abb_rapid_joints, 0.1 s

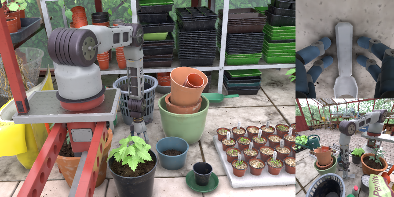R joints 21 94 88 1 -3 125, 733 -162 216, 1 0 -100, -84 -54 0, 44, tips 19 -30 147, 18 29 147, -18 30 147, -18 -30 147. Torso joints 235. Base. Camera -613 -281 1200, 89 4 -46, 2 -100 -5
MoveAbsJ [21.3,94.3,88.5,1.4,-3.3,124.7], vmax, fine, tool0;
g_MoveTo 43.7;
Set_thumb [18.5,-30.2,147.0];
Set_index [18.4,29.5,147.0];
Set_middle [-18.4,29.7,147.0];
Set_ring [-18.4,-30.4,147.0];
Set_torso [234.9];
Set_base [0.0,0.0,0.0];

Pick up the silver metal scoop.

MoveAbsJ [21.3,94.3,88.5,1.2,-3.4,124.9], vmax, fine, tool0;
g_MoveTo 31.8;
Set_thumb [18.5,-23.8,147.0];
Set_index [18.4,23.2,147.0];
Set_middle [-18.4,23.8,147.0];
Set_ring [-18.4,-24.1,147.0];
Set_base [0.0,0.1,0.0];
